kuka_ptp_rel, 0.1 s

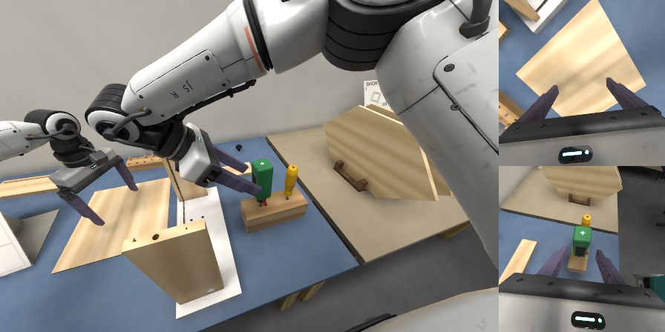R joints 127 -8 -123 82 -61 107 -24, 425 -110 197, 4 -71 -71, -100 -6 1, 72. L joints 97 34 -103 66 -81 84 90, 583 264 56, 0 -1 -100, -87 50 0, 120. Torso joints 291. Base. Camera 151 -26 470, 73 -23 -64, -30 -95 0

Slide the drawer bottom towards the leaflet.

L: PTP_REL {A1 0.02, A2 0.15, A3 -0.02, A4 0.28, A5 -0.03, A6 -0.03, A7 0.13}
